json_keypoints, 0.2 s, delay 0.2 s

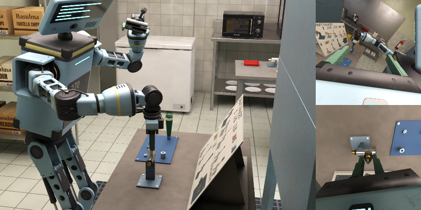R 550 -351 145, 1 0 -100, -25 97 0, 26. L 337 168 506, 21 -97 -12, -94 -23 25, 110. Base. Camera 875 -1691 823, -21 92 -35, 98 22 1
{"right": {"points": [549.4, -351.3, 265.2, 555.9, -373.2, 145.2, 544.5, -329.0, 145.2]}, "left": {"points": [312.1, 284.2, 520.6, 276.2, 152.5, 522.4, 398.2, 182.9, 489.4]}, "base": [0.0, 0.0, 0.000]}

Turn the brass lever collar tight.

{"right": {"points": [549.9, -350.3, 265.2, 552.6, -360.8, 145.3, 547.6, -341.4, 145.2]}, "left": {"points": [312.0, 284.2, 520.8, 276.1, 152.6, 522.5, 398.1, 183.0, 489.6]}}
